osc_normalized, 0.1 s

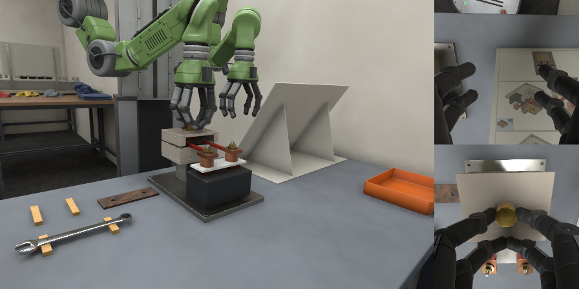R 362 -16 157, 0 0 -100, -22 98 0, 17, tips 19 -17 146, 18 16 147, -18 4 143, -18 -6 143. L 258 179 169, 0 0 -100, -20 98 0, 71, tips 18 44 147, 18 -43 146, -18 -44 147, -18 44 146. Base. Camera 948 -262 271, -86 45 -25, 46 89 5

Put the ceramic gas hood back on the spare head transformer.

[0.001, -0.002, -0.003, 0.000, 0.000, 0.000, 0.96, 0.000, 0.000, 0.000, 0.000, 0.000, 0.000, 0.000, 0.000, 0.000, 0.000, 0.000, 0.000, 0.000, 0.000, 0.000, 0.000, 0.000, 0.000, -0.14, 0.000, 0.000, 0.000, 0.000, 0.000, 0.000, 0.000, 0.000, 0.000, 0.000, 0.000, 0.000, 0.000, 0.000, 0.000]
